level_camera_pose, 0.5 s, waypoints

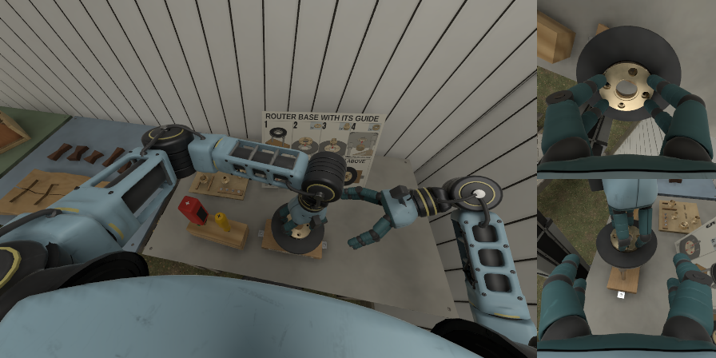R 202 430 164, -82 57 0, 0 0 100, 112, tips 19 -66 131, 19 66 131, -19 66 131, -19 -66 131. L 83 477 165, -6 100 -2, 97 6 25, 49, tips 19 33 131, 19 -32 131, -19 -32 131, -19 32 131. Base. Head 10 57. Camera 652, 0 84 54, 100 0 0
R550608291418557500500500600112t500500500i500500500m500500500r500500500 L521619291494600498597506525049t500500500i500500500m500500500r500500500 B500500500 E500500

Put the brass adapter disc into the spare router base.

L521620291496600499597504525034t500487497i500521495m500521495r500479495 E499500
